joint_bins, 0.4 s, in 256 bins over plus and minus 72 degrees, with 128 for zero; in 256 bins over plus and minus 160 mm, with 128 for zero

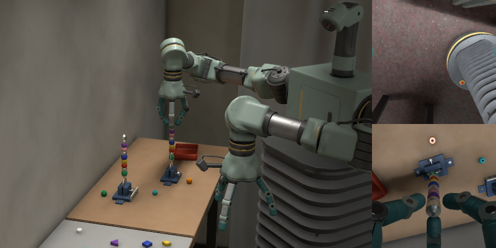R joints 58 80 -35 122 -142 148 162, 339 -429 207, 0 0 -100, 100 -2 0, 24, tips 0 -20 147, 18 10 146, -17 10 146. L joints 102 36 -92 101 -117 114 -63, 495 170 202, 0 0 -100, 0 -100 0, 142, tips 0 82 147, 71 -41 147, -71 -41 147. Torso joints 332. Base. Camera 1225 1135 844, -49 -81 -34, -86 51 2

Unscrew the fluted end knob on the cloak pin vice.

128 128 128 128 128 128 126 26 128 132 128 125 126 128 130 127 128 128 128 128 128 128 128 128 255 128 128 128 128 128 128 128 128 128 128 128 128 128
